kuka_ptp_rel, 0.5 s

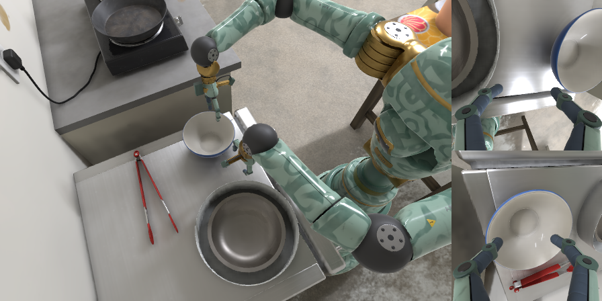R joints 102 73 -102 93 107 -74 -72, 407 -310 961, 9 31 -95, 0 95 31, 49, tips 0 -30 97, 0 30 97. L joints 92 2 -90 80 -94 71 -10, 406 -146 962, 9 -31 -95, 0 -95 31, 49, tips 0 30 96, 0 -30 97. Torso joints 374. Camera 541 127 1570, -16 -45 -88, -91 42 -4

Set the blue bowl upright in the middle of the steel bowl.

R: PTP_REL {A1 -1.61, A2 -3.76, A3 1.20, A4 -12.13, A5 2.74, A6 -3.20, A7 -10.87}
R: GRIP(49.4)
L: PTP_REL {A1 0.19, A2 -6.23, A3 -0.68, A4 -7.51, A5 -2.43, A6 -1.60, A7 2.69}
L: GRIP(49.6)
